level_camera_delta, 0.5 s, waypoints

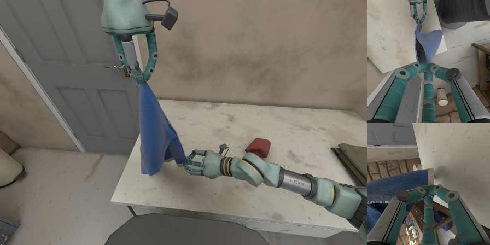R 17 515 342, -75 50 43, 12 75 -65, 0, tips 0 -6 147, 5 2 147, -10 6 148. L -98 160 334, 2 100 0, 4 -1 -100, 0, tips 0 5 148, 7 -8 148, -5 -3 148. Base. Head 6 42. Camera 1420, 0 67 74, 100 0 0

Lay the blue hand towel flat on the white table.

R570466502492493489540t500529480i467481469m535479469 L496511507500496493546t500470478i466524467m536521465 B500500500
